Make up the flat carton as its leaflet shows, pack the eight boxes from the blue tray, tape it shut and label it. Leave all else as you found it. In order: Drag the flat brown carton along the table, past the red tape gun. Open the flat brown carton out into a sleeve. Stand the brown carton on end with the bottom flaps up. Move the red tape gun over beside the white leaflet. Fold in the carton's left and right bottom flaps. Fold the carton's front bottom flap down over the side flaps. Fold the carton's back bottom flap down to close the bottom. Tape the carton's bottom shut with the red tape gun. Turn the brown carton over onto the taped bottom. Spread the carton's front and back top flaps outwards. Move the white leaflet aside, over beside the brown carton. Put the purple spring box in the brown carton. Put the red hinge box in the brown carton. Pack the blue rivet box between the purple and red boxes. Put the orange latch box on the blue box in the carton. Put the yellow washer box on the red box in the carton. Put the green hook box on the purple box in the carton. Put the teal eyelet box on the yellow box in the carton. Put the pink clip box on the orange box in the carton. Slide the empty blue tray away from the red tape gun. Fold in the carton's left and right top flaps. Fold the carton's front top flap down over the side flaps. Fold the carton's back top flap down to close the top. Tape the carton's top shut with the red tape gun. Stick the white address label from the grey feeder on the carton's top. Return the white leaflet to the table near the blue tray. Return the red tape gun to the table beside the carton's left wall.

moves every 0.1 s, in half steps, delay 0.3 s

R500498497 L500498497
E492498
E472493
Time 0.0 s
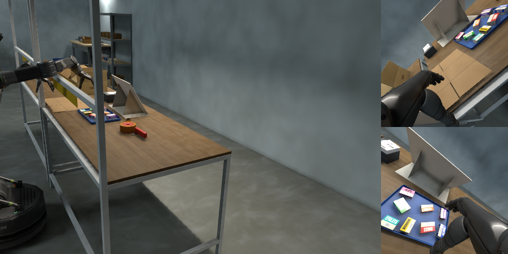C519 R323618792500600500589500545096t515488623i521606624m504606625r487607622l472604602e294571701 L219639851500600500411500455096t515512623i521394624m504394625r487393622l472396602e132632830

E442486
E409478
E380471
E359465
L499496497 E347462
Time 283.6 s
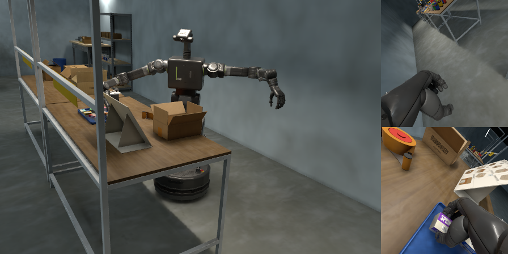C519 R365666793500600500566500425039t516517625i521572626m504572626r488570622l472573610e367613883 L651624753496600506451493587040t515481624i521426626m504425625r487425621l473423609e633582849

hold
Rt499513498
hold
hold
R500462500
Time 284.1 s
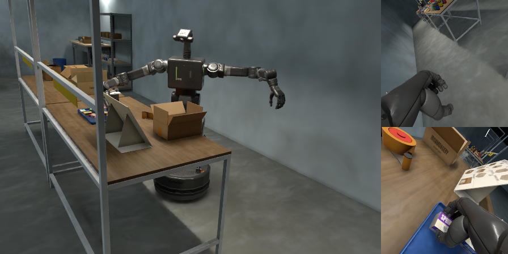C519 R366666793500600500566500425037t516519624i521571625m504571625r487570622l472568610e367613883 L651624753496600506451493587040t515481624i521426626m504425625r487425621l473423609e633582849

R507426496
R530408488
R561422481
R584436472502502499500t499514497i500493499r501497499l501499499
R593444468
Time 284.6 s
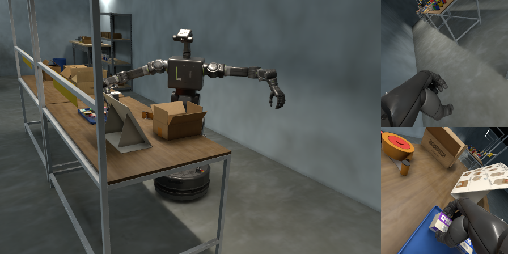C519 R367657792500600500566500425037t516519624i521571625m504571625r487570622l472568610e366611883 L651624753497600506451493587040t515481624i521426626m504425625r487425621l473423609e633582849

R598448465500504500500
R597450466
R598450465499504498500t498514498r500498499l500501500
R598448468
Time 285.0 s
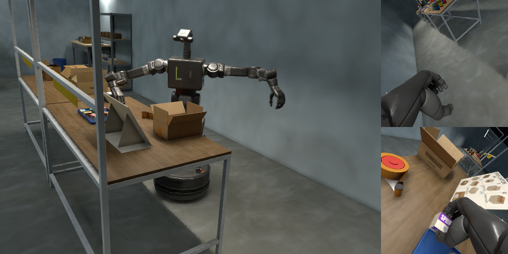C519 R383644787500600500566501425037t516519624i521571625m504571625r488570622l473567609e366610879 L651624753497600507451493587040t515481624i521426626m504425625r487425621l473423609e633582849

R598448468499502498500
R595450467500502500500
R597450466500504500500
R597450466
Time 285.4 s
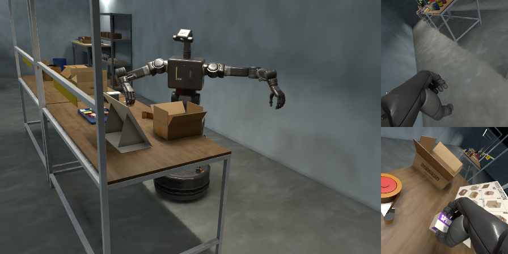C519 R403634780500600500564500423037t515519625i521571625m504571625r488571622l473568609e368612869 L651624753497600507451493587040t515481624i521426626m504425625r487425621l473423609e633583849

R598452468499502498500
R598454468499502498500
R598460468499504498500
R601464466
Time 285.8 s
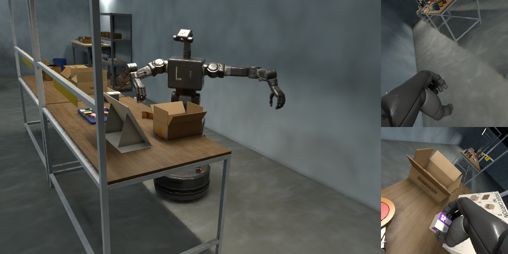C519 R423625773500600500562501422037t515519625i521571625m504571625r488571622l473569609e375613853 L651624753497600507451493587040t515481624i521426626m504425625r487425621l473423609e633583849

R603472465498504501500
R604476466t500514497r500498499l499500500
R606482465500502500500
R606486465499502498500
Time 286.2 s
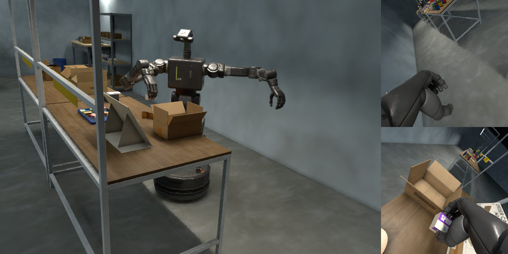C519 R444617766500600500561500421037t515519625i521571625m504571625r488571622l473569609e385611837 L651624753497600507451493587040t515481624i521426626m504425625r487425621l473423609e633582849

R604496466499504498500
R604508466e573488450
R602524467500504500500
R599536467
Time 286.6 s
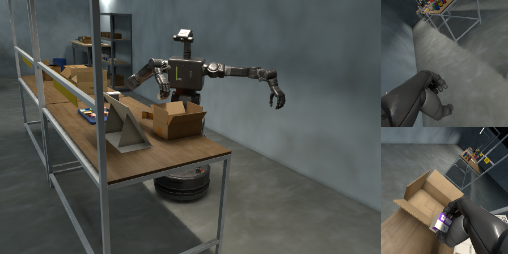C519 R465614758500600500559500419037t515519624i521571625m504571625r488571621l472569609e399608823 L651624752496600507451493587040t515481624i521426626m504425625r487425621l473423609e633582849

R596542469497504499500
R594548470
R591556472
R585564474499502498500
